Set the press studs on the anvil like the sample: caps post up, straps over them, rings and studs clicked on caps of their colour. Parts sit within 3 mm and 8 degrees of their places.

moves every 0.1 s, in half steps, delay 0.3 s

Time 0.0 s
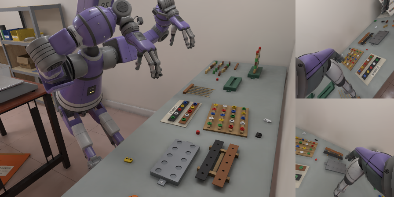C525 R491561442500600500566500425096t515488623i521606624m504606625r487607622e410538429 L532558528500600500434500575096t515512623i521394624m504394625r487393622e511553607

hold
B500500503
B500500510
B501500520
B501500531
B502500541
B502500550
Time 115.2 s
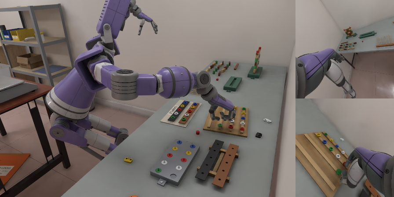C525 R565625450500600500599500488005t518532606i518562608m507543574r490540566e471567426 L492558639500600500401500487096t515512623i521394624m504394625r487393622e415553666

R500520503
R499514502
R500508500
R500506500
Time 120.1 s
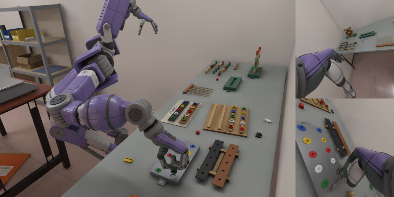C525 R508625381496595469599500488000t518538606i519552608m507544569r490541561e416586421 L492558639500600500401500487096t515512623i521394624m504394625r487393622e415553667

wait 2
R502506501
R502512504
R502516507
R501516506e499508502
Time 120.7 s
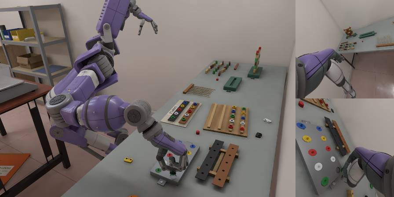C525 R507625381496595469599500488000t518538606i519552608m507544569r490541561e416586421 L492558639500600500401500487096t515512623i521394624m504394625r487393622e415553667

R500516503e499508502
R500512503e499508502
R502506504
R501504506501500498500
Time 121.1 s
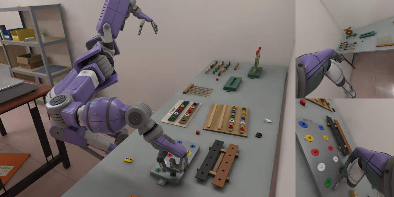C525 R508629382496595469599500488000t518538606i519552608m507544569r490541561e415587421 L492558639500600500401500487096t515512623i521394624m504394625r487393622e415553666

R501502506506500499500
R500502503511500499500
R503502500518500497500
R500502497521500497500t500502499i500498498
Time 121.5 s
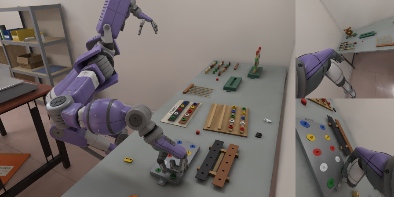C525 R508630383496596471599500488000t518538606i519552608m507544569r490541561e415587421 L492558639500600500401500487096t515512623i521394624m504394625r487393622e415553666

R500502497514500499500t500501500i500499500e504494498
R500500500506500499500t500499500i500501500
Rt500498500
R500500500t501497500i500502500
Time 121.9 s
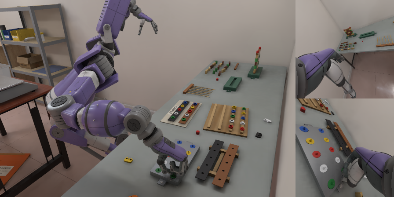C525 R508630383498598482599500488000t517538606i519552608m507544569r490541561e417587421 L492558639500600500401500487096t515512623i521394624m504394625r487393622e415553666

Rt500493500i499509500m500500502r500499502
Ri499509500r500499504
Rt500498500r500499504
Rm499500502r500500503
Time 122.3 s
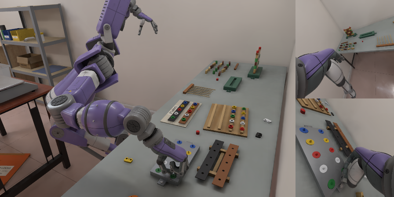C525 R508630383498598483599500488000t518534606i519555608m507544569r490541561e417586421 L492558639500600500401500487096t515512623i521394624m504394625r487393622e415553666

Rm499500504
Rm500500502r500500501
Rm500500502
Ri500500499
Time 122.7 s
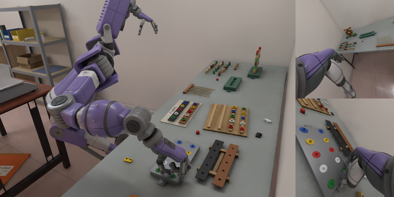C525 R508630383498598483599500488005t518532606i518562608m506544572r490540565e417586421 L492558639500600500401500487096t515512623i521394624m504394625r487393622e415553666

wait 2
R500492500503500500500
R501484498506500499500
R499470494513500500500
R499460492520500498500
R499456492521500497500
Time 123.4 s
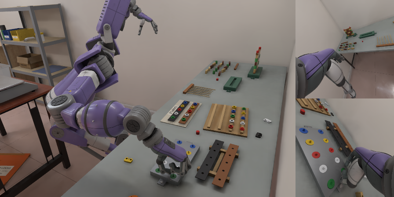C525 R508629383498599485599500488005t518532606i518562608m506544574r490540566e417586421 L492558639500600500401500487096t515512623i521394624m504394625r487393622e415553666

R498462490517500498500
R499474492511500499500
R499484492
hold
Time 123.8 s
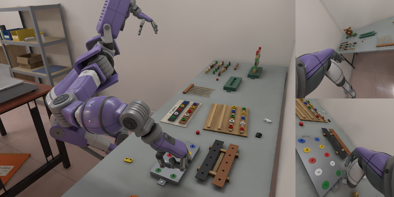C525 R508621382500600497599500488005t518532606i518562608m506544574r490540566e421584420 L492558639500600500401500487096t515512623i521394624m504394625r487393622e415553666

hold
hold
hold
R500500500
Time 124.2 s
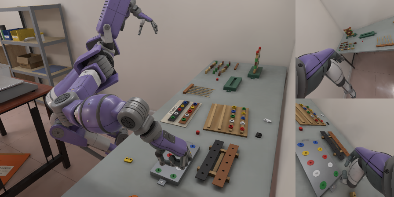C525 R508619381500600500599500488005t518532606i518562608m506544574r490540566e422584419 L492558639500600500401500487096t515512623i521394624m504394625r487393622e415553666

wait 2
R509500505
R518500513500502500500t500497500i500503500
R536500522500508500500t499491500i499508500
R550500531500516500500t499488500i498511500
R568498544500524500500t499491500
R577498551500532500500
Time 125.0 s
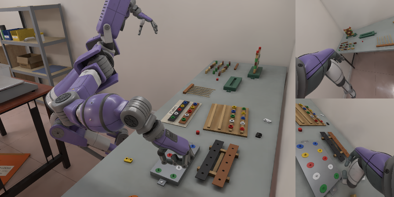C525 R511619383500600500599500486010t518529606i518565608m506544574r490540566e423583419 L492558639500600500401500487096t515512623i521394624m504394625r487393622e415553666

R584500555500536500500
R583504554500538500500
R574508546501532498500
R563512540500528497500
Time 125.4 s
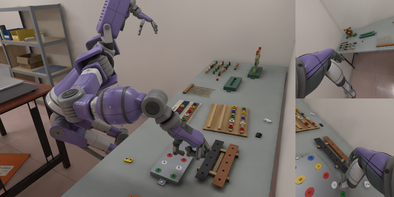C525 R524619391499600500595501469023t517521606i516573608m506544574r490540566e428580418 L492558639500600500401500487096t515512623i521394624m504394625r487393622e415553666

R550516531498520499500
R536520525500512500500
R524518515500506500500
R515514510
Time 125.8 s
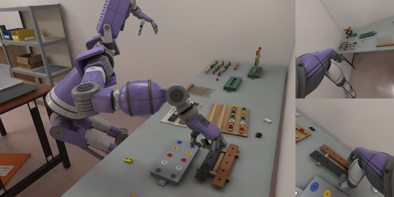C525 R540621401500600500586500448023t517521606i516573608m506544574r490540566e443574417 L492558639500600500401500487096t515512623i521394624m504394625r487393622e415553666

hold
hold
hold
hold
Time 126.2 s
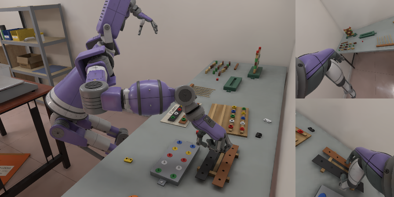C525 R543624403500600500584500446023t517521606i516573608m506544574r490540566e447574418 L492558639500600500401500487096t515512623i521394624m504394625r487393622e415553666

hold
R498508499
R497516497
R497524497
R496526499
R497528500
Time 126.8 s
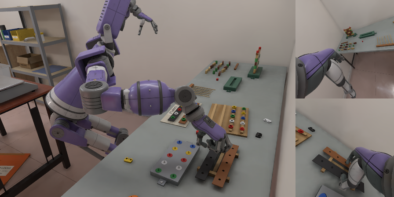C525 R543625403500600500584500446023t517521606i516573608m506544574r490540566e447574418 L492558639500600500401500487096t515512623i521394624m504394625r487393622e415553666

R498524499
R500520500
R500514500
R500508500
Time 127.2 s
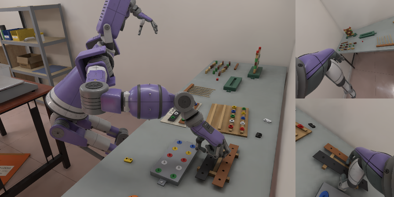C525 R542630403500600500584500446023t517521606i516573608m506544574r490540566e446574418 L492558639500600500401500487096t515512623i521394624m504394625r487393622e415553666

R500504500
R500502500
hold
Rt500503500i500497500
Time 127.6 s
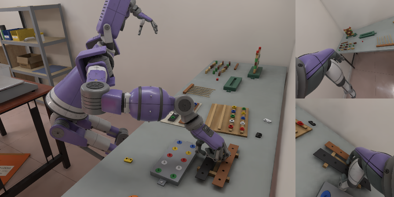C525 R542633403500600500584500446023t517521606i516573608m506544574r490540566e447574418 L492558639500600500401500487096t515512623i521394624m504394625r487393622e415553666

Rt501505500i501495500
hold
Rt500503500i500495500
Rt500502500i500495500
Rt499497500i500499500
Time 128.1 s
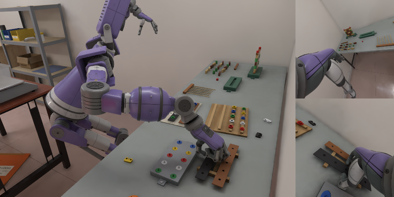C525 R542633403500600500584500446017t517524606i517569608m506544574r490540566e447574418 L492558639500600500401500487096t515512623i521394624m504394625r487393622e415553666

Rt500500499i501498499m500500499r500500499
Rt500503498i501497498m500500497r500500497
Rt501505499i501495498
Rm500500497r500500497
Rt500504499m500500497r500500497
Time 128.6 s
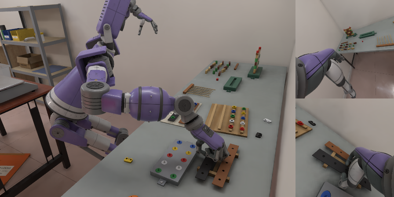C525 R542633403500600500584500446017t517524606i518567608m506544573r490540565e447574418 L492558639500600500401500487096t515512623i521394624m504394625r487393622e415553666

Rm500500497
Rm500500497r500500497
hold
R500494500m500500497r500501497
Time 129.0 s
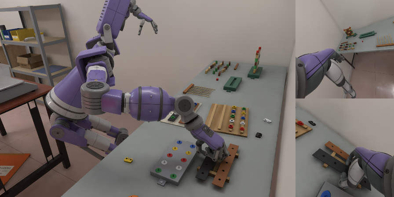C525 R542633403500600500584500446016t517525607i518567608m506544570r490540562e447574418 L492558639500600500401500487096t515512623i521394624m504394625r487393622e415553666

R500482500
R500462500501500498500m500500497r500501498
R494448501
R476436504504500498500m500501498r500501499e470508498
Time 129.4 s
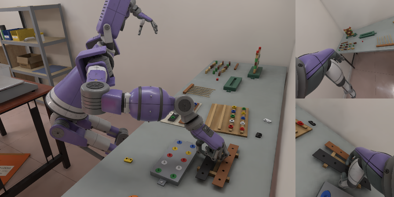C525 R542632403500600500584500446016t517525607i518567608m506544566r490541558e447574418 L492558639500600500401500487096t515512623i521394624m504394625r487393622e415553666

R451436506504498498500e449516499
R421454510505498497500e420528499
R405478514505498497500
R402502514507500498500
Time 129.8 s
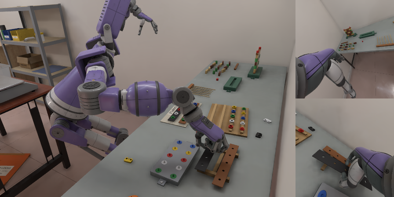C525 R539621404501600501584500446016t517525607i518567608m506545563r490542557e441576417 L492558639500600500401500487096t515512623i521394624m504394625r487393622e415553666

R410512514507500498500
R423524511t500504498r500501499e422526518
R437530510504498498500
R455532507
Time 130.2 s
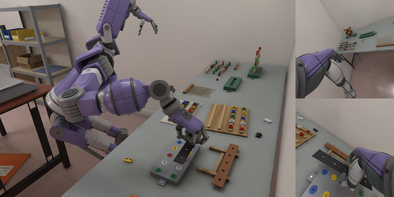C525 R521617406504600505585499447016t517525607i518567608m506545563r490542556e422581419 L492558639500600500401500487096t515512623i521394624m504394625r487393622e415553666

R469530503
R482522503502500501500
R490516502
R494508501
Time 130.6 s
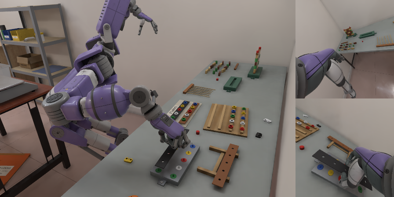C525 R509623408505600507585499447016t517525607i518567608m506545563r490543555e411585422 L492558639500600500401500487096t515512623i521394624m504394625r487393622e415553666

R498504499
hold
hold
hold
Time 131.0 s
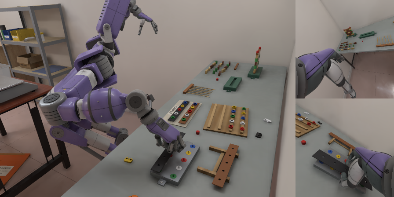C525 R507626408504600508585500447016t517525607i518567608m506545563r490543555e409585423 L492558639500600500401500487096t515512623i521394624m504394625r487393622e415553666

R500504500499500502500
R500508500496502502500
R500512500496502502500
R502512501496502502500
R500514500
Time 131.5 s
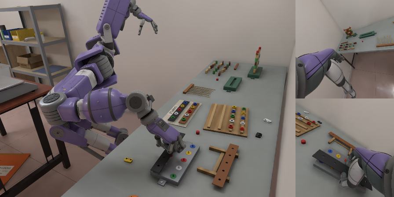C525 R507627408504600507585500447016t517525607i518567608m506545563r490543555e409585423 L492558639500600500401500487096t515512623i521394624m504394625r487393622e415553666

R499514502
R498512499e499506502
R500510500e499508502
R500508500
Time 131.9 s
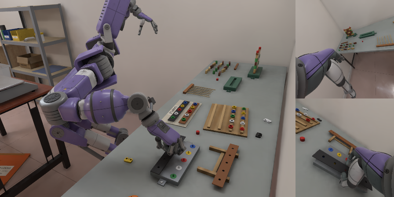C525 R507629408503600504584500446016t517525607i518567608m506545563r490543555e410584423 L492558639500600500401500487096t515512623i521394624m504394625r487393622e415553667

hold
R500502500
hold
hold
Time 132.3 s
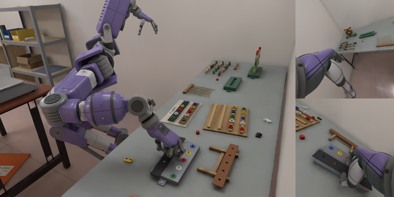C525 R507631408503600504584500446016t517525607i518567608m506545563r490543555e409585423 L492558639500600500401500487096t515512623i521394624m504394625r487393622e415553666

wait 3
R501502498
hold
R503502500
R503500503
R500500503
R497500503
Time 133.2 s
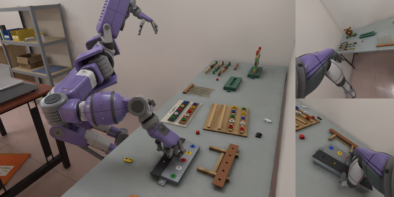C525 R507631408503600505584500446016t517525607i518567608m506545563r490543555e410585423 L492558639500600500401500487096t515512623i521394624m504394625r487393622e415553666

hold
R497500500
R497500497
hold
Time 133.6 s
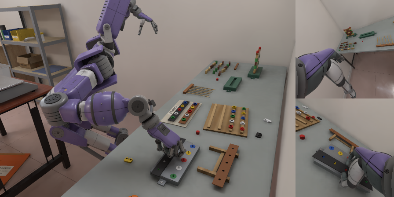C525 R507631409503600505584500446016t517525607i518567608m506545563r490543555e409585423 L492558639500600500401500487096t515512623i521394624m504394625r487393622e415553666

R500500497
hold
R503500497
R503500500
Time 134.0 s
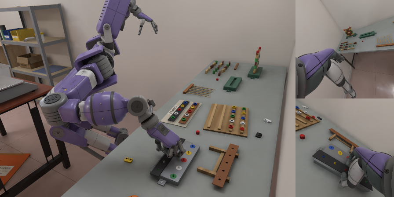C525 R507631408503600505584500446016t517525607i518567608m506545563r490543555e409585423 L492558639500600500401500487096t515512623i521394624m504394625r487393622e415553666

hold
R500500503
hold
hold
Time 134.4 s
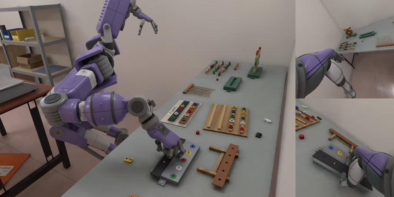C525 R507631408503600505584500446016t517525607i518567608m506545563r490543555e410585423 L492558639500600500401500487096t515512623i521394624m504394625r487393622e415553666

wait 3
Rt499502499i500497499
Rt500501500i500499500
Rt500499500i500501500
Rt500498500i500502500
Rt500497500i500503500
Rt500499500m500499504r500498504
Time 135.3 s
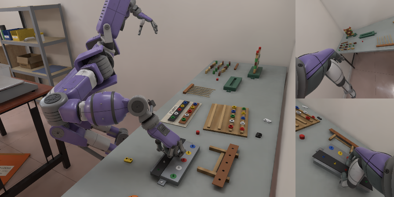C525 R507631408503600505584500446016t517525607i517568608m506545563r490543555e410585423 L492558639500600500401500487096t515512623i521394624m504394625r487393622e415553666

R500498500m500498507r500499505
Rm500498508r500499506
R499494502m500500506r500499506
R499488502m500501504r500499505
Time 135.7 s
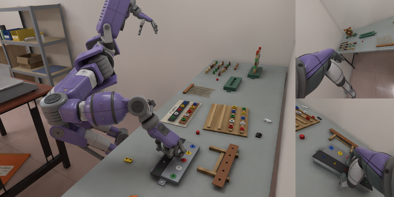C525 R507631408503600505584500446019t517523607i517570608m506544567r490542559e410585423 L492558639500600500401500487096t515512623i521394624m504394625r487393622e415553666

R501474498499500502500t499497500i499503500m500501503r500499504
R507460498e511500496
R522448495
R543446489
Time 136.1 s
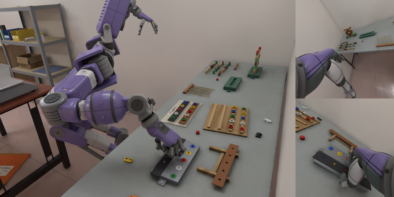C525 R507629408503600504584500446020t517523607i517571608m506544573r490541565e410584423 L492558639500600500401500487096t515512623i521394624m504394625r487393622e415553666

R568456481499500502500
R587476477496500502500
R599496476496500502500e598472483
R601502475496500502500e601476491
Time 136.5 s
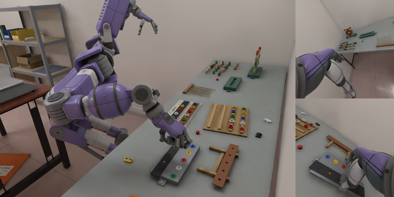C525 R513619407502600504584500446023t516520607i516573608m506544574r490540566e415583421 L492558639500600500401500487096t515512623i521394624m504394625r487393622e415553667

R599504476
R590504476496500499500
R580514479
R568516481497500500500
